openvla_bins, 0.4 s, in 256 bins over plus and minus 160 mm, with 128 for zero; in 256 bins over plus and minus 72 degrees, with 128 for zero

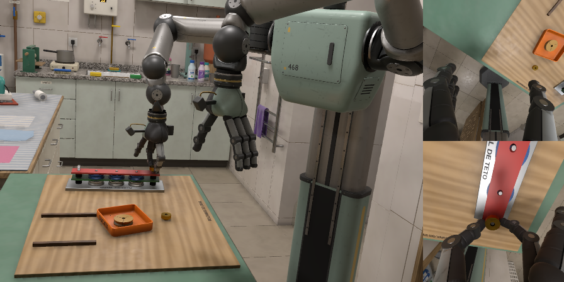R -184 79 1450, -9 97 24, -49 -25 84, 24, tips 0 -23 145, 23 102 129, 0 19 147, -23 101 131. L 21 26 992, -8 97 24, -70 -23 67, 126, tips 0 76 145, 23 -74 147, 0 -74 147, -23 -74 147. Base. Camera 527, 9 -97 -24

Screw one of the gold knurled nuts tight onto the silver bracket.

129 128 128 120 216 150 13 128 135 126 128 121 134 128 118 124 128 119 135 128 128 128 128 128 128 255 128 128 128 128 128 128 128 128 128 128 128 128 128 128 128
